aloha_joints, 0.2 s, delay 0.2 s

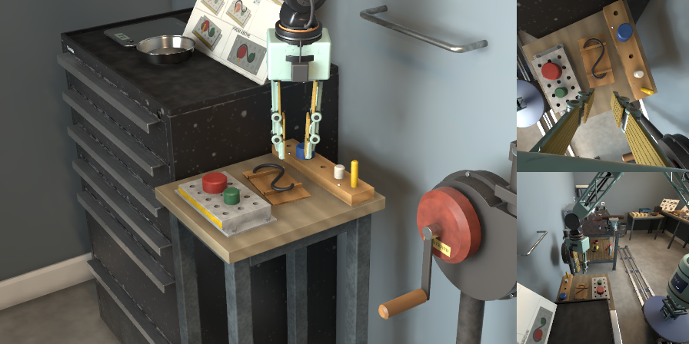R joints 8 46 91 7 43 -73, 873 -88 108, 0 8 -100, 87 -49 -4, 41. Torso joints 143. Camera -6 -1423 858, 45 77 -45, 85 -52 -3
[0.137, 0.799, 1.596, 0.117, 0.757, -1.277, 0.23, 0.143]

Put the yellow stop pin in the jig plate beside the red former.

[0.135, 0.915, 1.328, 0.031, 0.890, -1.018, 0.23, 0.143]
